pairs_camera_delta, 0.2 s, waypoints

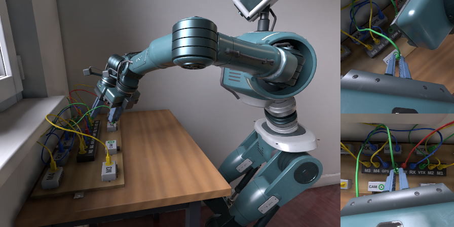R -291 -1 864, -48 87 13, -45 -37 82, 11. L -199 15 806, -42 75 52, 63 -17 75, 11. Base. Camera 1155, 0 -95 -30

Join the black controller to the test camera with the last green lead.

R: position x=-13 y=+23 z=-7 rotation rx=-6.5 ry=+3.9 rz=+6.0 grip=-11 | L: position x=-7 y=+20 z=+8 rotation rx=+6.0 ry=-4.2 rz=+3.4 grip=-11 | base forward=+0 left=+0 turn_left=+0.0
